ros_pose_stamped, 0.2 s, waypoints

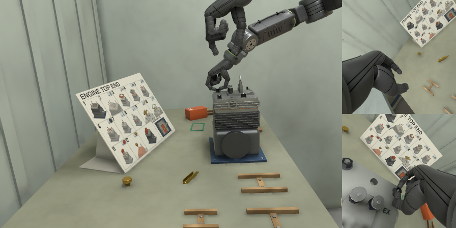R 613 -182 949, 0 0 -100, 98 17 0, 2, tips 14 29 90, 16 50 92, 6 37 53, -8 35 47, -18 34 43. L 453 271 1135, 0 0 -100, -100 0 0, 14, tips 12 -21 104, 13 -59 106, 5 -37 62, -8 -33 55, -18 -33 50. Base. Camera 288 856 1184, 43 -86 -27, -90 -43 -8
right_pose: {position: {x: 0.6133, y: -0.1820, z: 0.9492}, orientation: {x: 0.643, y: 0.766, z: 0.001, w: 0.000}}
right_gripper: {position: 0.0019}
right_thumb: {thumb_x: 0.0136, thumb_y: 0.0291, thumb_z: 0.0902}
right_index: {index_x: 0.0159, index_y: 0.0499, index_z: 0.0920}
right_middle: {middle_x: 0.0056, middle_y: 0.0373, middle_z: 0.0530}
right_ring: {ring_x: -0.0083, ring_y: 0.0348, ring_z: 0.0475}
right_little: {little_x: -0.0183, little_y: 0.0343, little_z: 0.0432}
left_pose: {position: {x: 0.4533, y: 0.2709, z: 1.1354}, orientation: {x: -0.708, y: 0.707, z: 0.000, w: 0.001}}
left_gripper: {position: 0.0141}
left_thumb: {thumb_x: 0.0123, thumb_y: -0.0210, thumb_z: 0.1041}
left_index: {index_x: 0.0131, index_y: -0.0587, index_z: 0.1056}
left_middle: {middle_x: 0.0052, middle_y: -0.0368, middle_z: 0.0624}
left_ring: {ring_x: -0.0081, ring_y: -0.0335, ring_z: 0.0555}
left_little: {little_x: -0.0182, little_y: -0.0331, little_z: 0.0496}
base: {forward: 0.0000, left: 0.0000, turn_left: 0.000}

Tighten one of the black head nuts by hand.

right_pose: {position: {x: 0.6123, y: -0.1867, z: 0.9486}, orientation: {x: 0.722, y: 0.691, z: 0.000, w: 0.001}}
right_gripper: {position: 0.0000}
right_thumb: {thumb_x: 0.0183, thumb_y: 0.0536, thumb_z: 0.0712}
right_index: {index_x: 0.0215, index_y: 0.0234, index_z: 0.0694}
right_middle: {middle_x: 0.0056, middle_y: 0.0374, middle_z: 0.0530}
right_ring: {ring_x: -0.0083, ring_y: 0.0349, ring_z: 0.0472}
right_little: {little_x: -0.0180, little_y: 0.0343, little_z: 0.0432}
left_pose: {position: {x: 0.4530, y: 0.2695, z: 1.1360}, orientation: {x: -0.706, y: 0.709, z: 0.001, w: -0.001}}
left_gripper: {position: 0.0144}
left_thumb: {thumb_x: 0.0122, thumb_y: -0.0211, thumb_z: 0.1041}
left_index: {index_x: 0.0124, index_y: -0.0585, index_z: 0.1054}
left_middle: {middle_x: 0.0051, middle_y: -0.0368, middle_z: 0.0626}
left_ring: {ring_x: -0.0082, ring_y: -0.0334, ring_z: 0.0555}
left_little: {little_x: -0.0181, little_y: -0.0331, little_z: 0.0490}
base: {forward: -0.0003, left: 0.0004, turn_left: -0.001}
